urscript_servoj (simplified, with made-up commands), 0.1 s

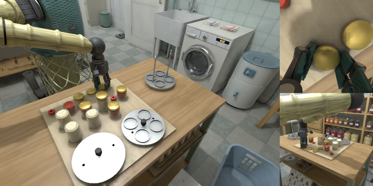R joints 107 47 60 122 91 69 -38, 615 -169 29, 0 0 -100, -95 -32 0, 51. Torso joints 629. Base. Camera 1171 -624 565, -41 64 -65, 82 57 3
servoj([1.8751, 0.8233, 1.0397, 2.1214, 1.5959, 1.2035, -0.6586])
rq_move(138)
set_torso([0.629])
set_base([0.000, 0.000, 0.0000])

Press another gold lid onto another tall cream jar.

rq_move(162)
